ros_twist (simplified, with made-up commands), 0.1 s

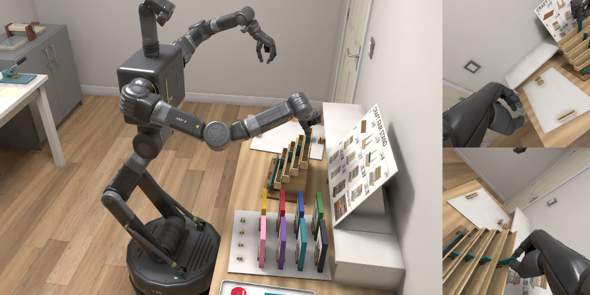R 625 5 258, 24 9 -97, 6 99 11, 0, tips 15 39 124, 17 53 126, 7 45 62, -10 43 56, -22 42 51. L 370 431 360, 0 0 -100, -100 0 0, 16, tips 15 -31 124, 24 -62 126, 6 -63 125, -10 -40 66, -21 -39 60. Base. Camera 661 -1388 1128, -22 79 -57, 96 26 -1

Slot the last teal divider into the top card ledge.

right_twist: {linear: {x: 0.000, y: -0.002, z: -0.020}, angular: {x: 0.00, y: 0.00, z: 0.00}}
right_gripper: {position: 0.000}
right_thumb: {thumb_x: 0.000, thumb_y: 0.000, thumb_z: 0.000}
right_index: {index_x: 0.000, index_y: 0.000, index_z: 0.000}
right_middle: {middle_x: 0.000, middle_y: 0.000, middle_z: 0.000}
right_ring: {ring_x: 0.000, ring_y: 0.000, ring_z: 0.000}
right_little: {little_x: 0.000, little_y: 0.000, little_z: 0.000}
left_twist: {linear: {x: 0.000, y: 0.000, z: 0.000}, angular: {x: 0.00, y: 0.00, z: 0.00}}
left_gripper: {position: 0.016}
left_thumb: {thumb_x: 0.000, thumb_y: 0.000, thumb_z: 0.000}
left_index: {index_x: 0.000, index_y: 0.000, index_z: 0.000}
left_middle: {middle_x: 0.000, middle_y: 0.000, middle_z: 0.000}
left_ring: {ring_x: 0.000, ring_y: 0.000, ring_z: 0.000}
left_little: {little_x: 0.000, little_y: 0.000, little_z: 0.000}
cmd_vel: {linear: {x: 0.000, y: 0.000}, angular: {z: 0.00}}
